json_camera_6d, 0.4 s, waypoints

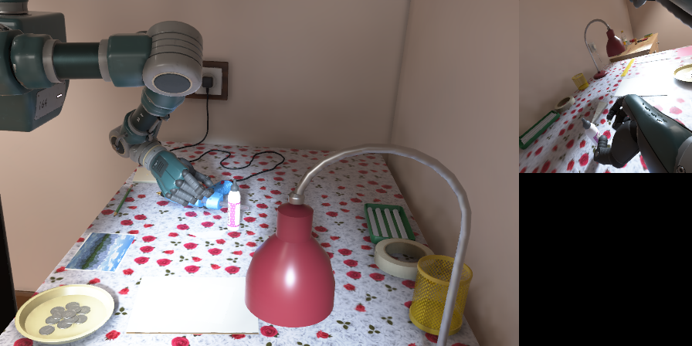R -95 37 1066, 83 48 30, 15 32 -93, 19, tips 17 23 106, 17 70 107, 6 44 74, -10 40 66, -22 39 60. Camera 1249, 4 -93 -36
{"arm": {"position": [-0.095, 0.037, 1.066], "rotation": [0.540, -0.818, -0.196, 0.151, 0.323, -0.934], "gripper": 0.019, "thumb": [0.017, 0.023, 0.106], "index": [0.017, 0.070, 0.107], "middle": [0.006, 0.044, 0.074], "ring": [-0.010, 0.040, 0.066], "little": [-0.022, 0.039, 0.060]}}

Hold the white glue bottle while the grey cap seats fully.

{"arm": {"position": [-0.094, 0.042, 1.068], "rotation": [0.511, -0.819, -0.261, 0.097, 0.357, -0.929], "gripper": 0.019, "thumb": [0.017, 0.023, 0.106], "index": [0.017, 0.070, 0.107], "middle": [0.006, 0.044, 0.074], "ring": [-0.010, 0.040, 0.066], "little": [-0.021, 0.039, 0.059]}}
